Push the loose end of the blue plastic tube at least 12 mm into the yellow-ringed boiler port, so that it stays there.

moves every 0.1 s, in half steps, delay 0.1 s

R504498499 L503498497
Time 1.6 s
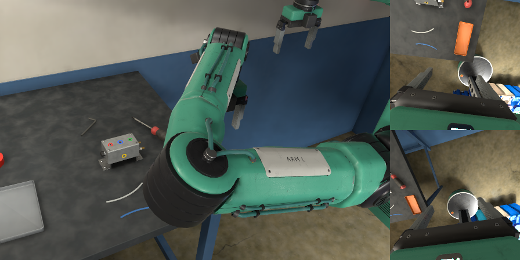C537 R584618519500600499589500545110e677574530 L525635433501600500589500545110e508583342

L500502497500496500500
L494506497500488500500
L483518494500476500500
L472530491501460501500
L460544489501446501500
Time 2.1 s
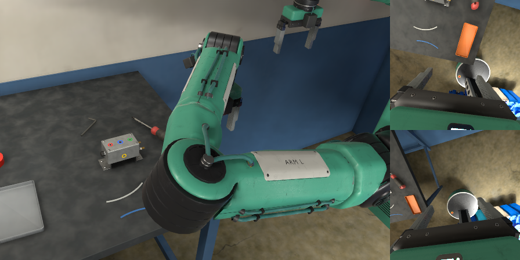C537 R585618519500600499589500545110e677574530 L521639433501600500579500561110e508588340

L453552484500434500500e510496484
L451558484500428500500
L452560486500426503460
L452566486500428503460
L449572486501426501460
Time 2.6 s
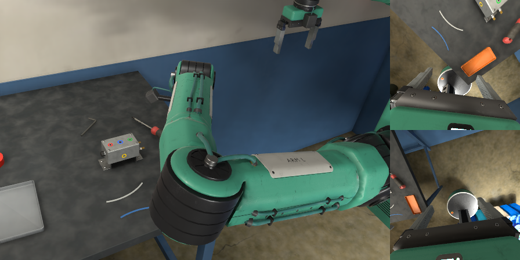C537 R585618519500600499589500545110e677574530 L506659428500600500518500598078e511584337

L449574486501428501479
L453572487500434500500
L460568489500440500500
L467560490501448501500
L476546493501458501500
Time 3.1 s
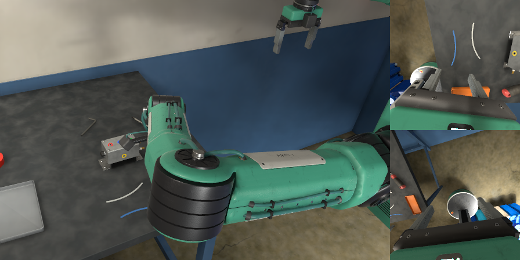C537 R584618519500600499589500545110e677574530 L494677425500600500461500592068e508587339

L483536494500466500500
L487526496500476500500
L493516496500486503500
L497506497500492503500
hold
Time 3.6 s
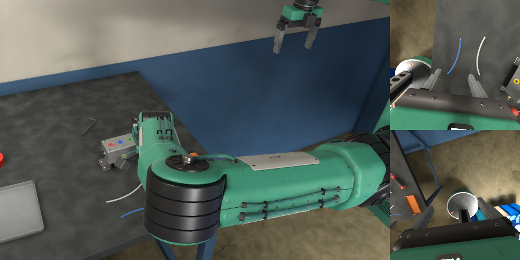C537 R584618519500600499589500545110e677574530 L492683425500600500446500584068e507591340

hold
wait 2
L504496499
L506494497
hold
hold
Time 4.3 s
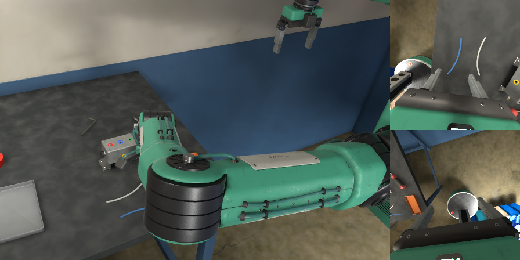C537 R585618519500600499589500545110e677574530 L492682424500600500446500584068e507590340

L501500499500500500460
L492506494500500500460
L479514487500500500471
L463524477500502500500
L455532472
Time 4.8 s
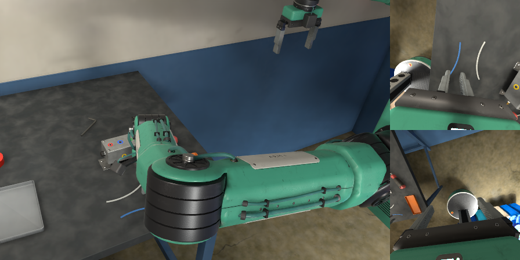C537 R585618519500600499589500545110e677574530 L486687421500600500447500585024e507590340

L459536476
L472538483
L484530490500502500500
L497518494
L504506499
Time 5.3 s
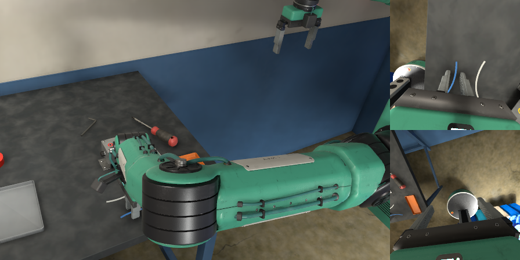C537 R585618519500600499589500545110e677574530 L480695418500600500448500585024e506593341

L504504499
hold
hold
L504502499
L504502499500498500476
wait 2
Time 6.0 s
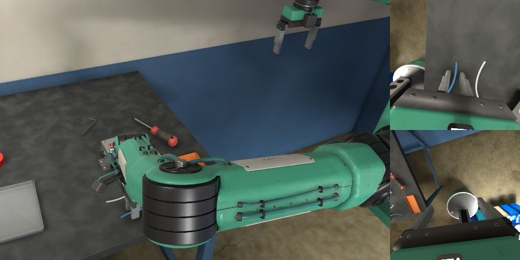C537 R585618519500600499589500545110e677574530 L480695418500600500447500585003e506594341

hold
L503500500
L503490500
L503478500503504500500
L501466501510520499500
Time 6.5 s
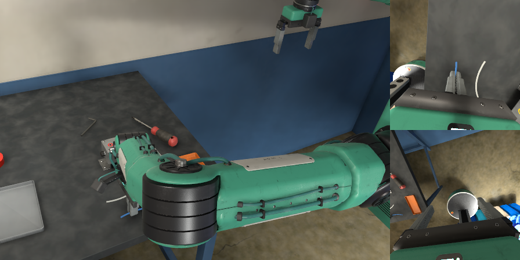C537 R584618519500600499589500545110e677574530 L480693418501600501448500585002e507592340

L501462507517536497500
R504498499 L494462517524550496500
L487468527530558496500
L482480533531562494500
L477490537531564494500
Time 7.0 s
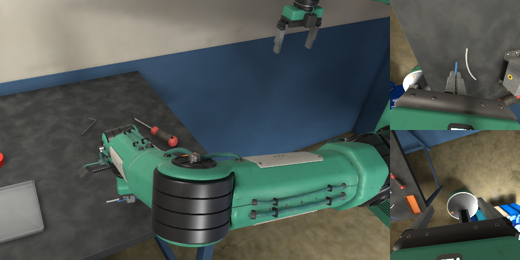C537 R585618519500600499589500545110e677574530 L477685423510597522492479597002e509590337

L477498540531562494500
L479502538531564494500
L480502537531564497500
L480500537533564496500
L480500534530562496500
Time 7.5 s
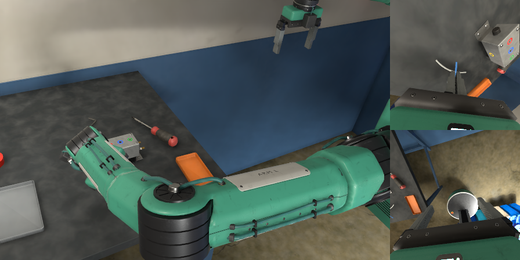C537 R584618519500600499589500545110e677574530 L469685435535586538548449571002e504608341

L480502531530560496500
L483502528527554496500
L486500525523546497500
L489498520518538499500
L493500513516530499500
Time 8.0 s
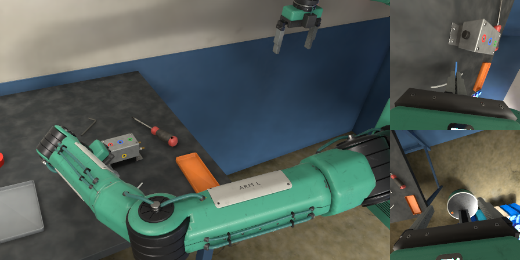C537 R584618519500600499589500545110e677574530 L464686441554576536568436534002e500628355

L497498508510520499500
L499498504506512500500
hold
L503498500500502500500
hold
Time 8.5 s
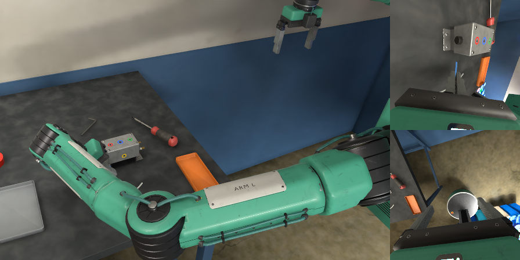C537 R585618519500600499589500545110e678574530 L463686443558574534571434523002e499632360

hold
hold
hold
L511496503
L521496510500498500500
L528494517
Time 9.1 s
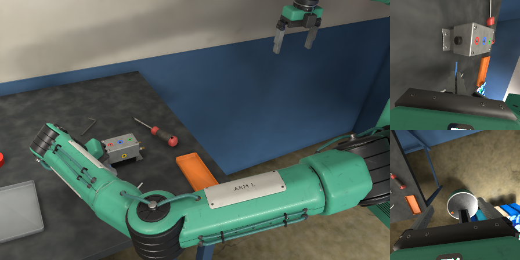C537 R584618519500600499589500545110e677574530 L465686444558574534571434524002e499632360

L534492520499498501500
L535492521497498500500
L533492521499498499500
L521494521
L510496518
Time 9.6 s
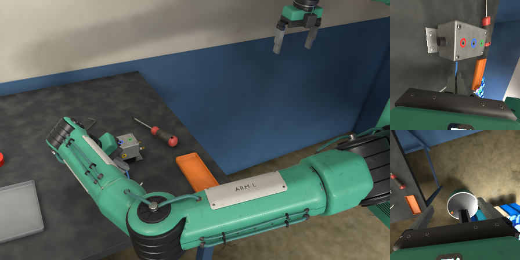C537 R584618519500600499589500545110e677574530 L473685450558574534570434526002e499632359

L500498514
L499498510
L499496507
L500496506
L500496506
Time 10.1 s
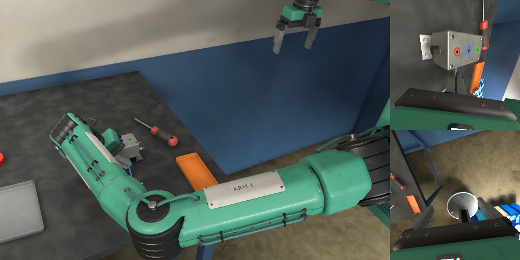C537 R584618519500600499589500545110e677574530 L472685453558574534570434526002e499634362

L499498507
hold
hold
hold
hold
hold
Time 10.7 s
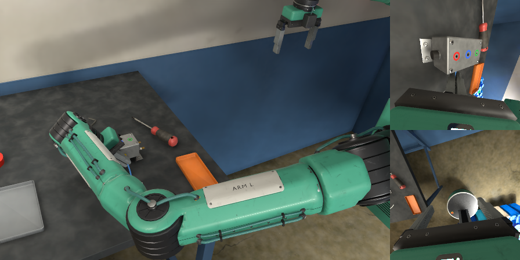C537 R584618519500600499589500545110e677574530 L471685454558574534570434526002e499635364

L500496503
L497496506
L499498507
L497496508
L497496506
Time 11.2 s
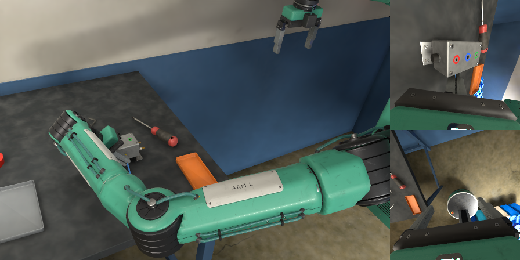C537 R584618519500600499589500545110e677574530 L470685456558574534570434526002e498636366

L499496504
hold
hold
hold
L501496499
L501496496
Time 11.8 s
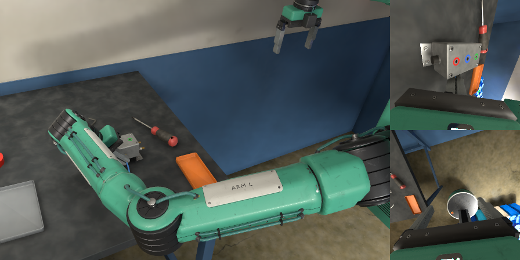C537 R584618519500600499589500545110e677574530 L470685456558574533570434525002e498636366

L501496496501498501500
L503496497
hold
hold
hold
L501496499500500500522
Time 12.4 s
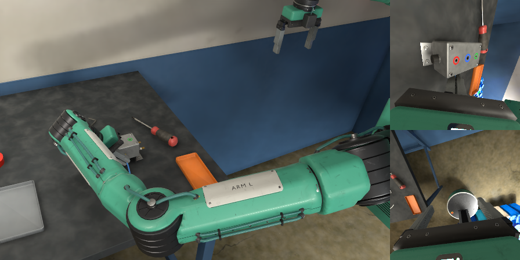C537 R584618519500600499589500545110e677574530 L470685456558574534570434526002e498636365

hold
hold
hold
L503496497
L499490493
L493480487
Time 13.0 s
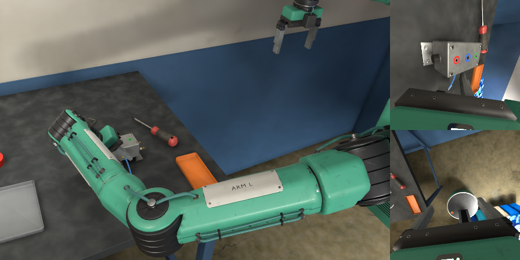C537 R584618519500600499589500545110e677574530 L470685455558574534570434526024e498635365

L489466472
L486456455500500500540
L492456441500500500540
L499462436500500500540
L504470445500500500540
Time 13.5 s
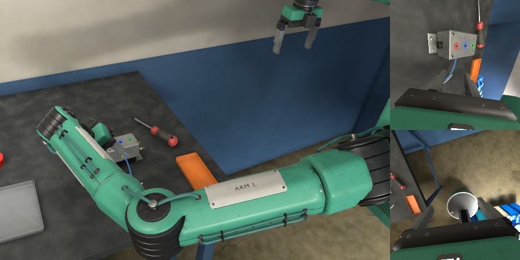C537 R584618519500600499589500545110e677574530 L467676444558574534570434526067e499627356

L506474458500500500535
L504482470
L503488483
L503494492
hold
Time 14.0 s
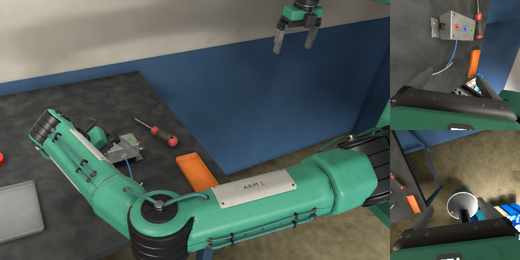C537 R584618519500600499589500545110e677574530 L467671436558574534570434526110e500621350

hold
hold
hold
hold
hold
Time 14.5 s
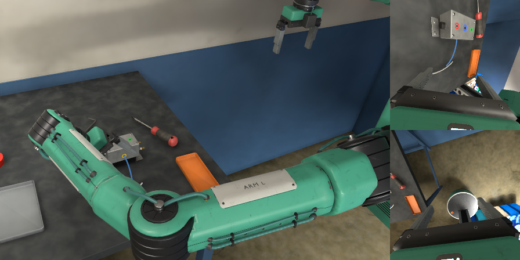C537 R584618519500600499589500545110e677574530 L467671436558574534570434526110e500621350

hold
hold
hold
hold
hold
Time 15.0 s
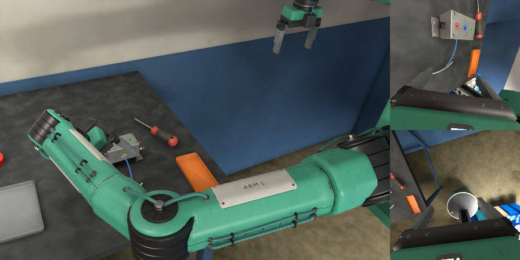C537 R584618519500600499589500545110e677574530 L467671436558574534570434526110e500621350

done
